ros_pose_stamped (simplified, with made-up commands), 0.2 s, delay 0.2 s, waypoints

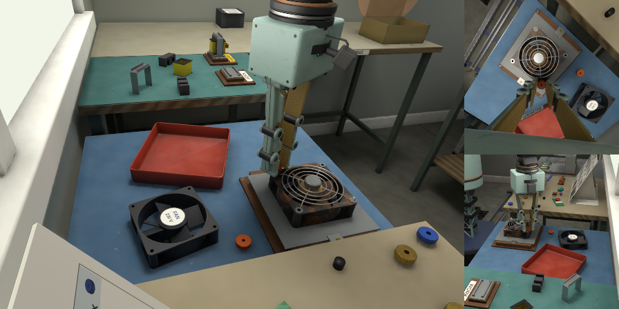R 681 646 93, 1 0 -100, -53 85 0, 25. Camera 266 866 413, 78 -25 -57, -27 -96 6
pose: {position: {x: 0.6807, y: 0.6461, z: 0.0929}, orientation: {x: -0.274, y: 0.962, z: -0.002, w: 0.003}}
gripper: {position: 0.0251}

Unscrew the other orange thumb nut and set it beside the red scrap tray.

pose: {position: {x: 0.6802, y: 0.6466, z: 0.0928}, orientation: {x: -0.162, y: 0.987, z: -0.002, w: 0.003}}
gripper: {position: 0.0306}
